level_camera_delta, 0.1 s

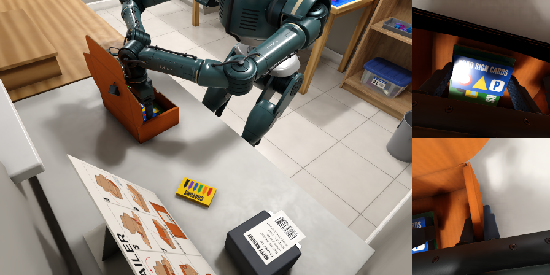R -282 631 803, -40 84 -36, -66 0 75, 9. L -186 620 711, 0 100 0, -67 0 74, 89. Base. Camera 653, 3 72 70, 100 -5 0

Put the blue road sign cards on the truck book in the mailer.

R500502500499500501499 L500502499500500500511 B500500500
